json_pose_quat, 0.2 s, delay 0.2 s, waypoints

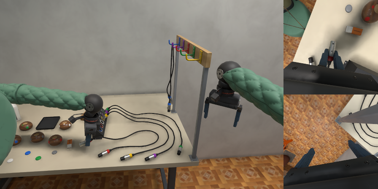R 849 -198 203, 0 0 -100, 0 100 0, 110. L 546 323 51, -19 15 -97, 62 78 0, 17. Camera 103 -313 644, 74 52 -43, 57 -82 -1
{"right": {"position": [0.849, -0.198, 0.203], "rotation": [0.001, -0.001, -1.000, 0.001], "gripper": 0.110}, "left": {"position": [0.546, 0.323, 0.051], "rotation": [0.117, -0.328, -0.937, -0.039], "gripper": 0.017}}

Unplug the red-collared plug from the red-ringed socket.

{"right": {"position": [0.850, -0.199, 0.203], "rotation": [0.000, 0.000, -1.000, 0.001]}, "left": {"position": [0.521, 0.339, 0.019], "rotation": [0.139, -0.318, -0.937, -0.046], "gripper": 0.028}}
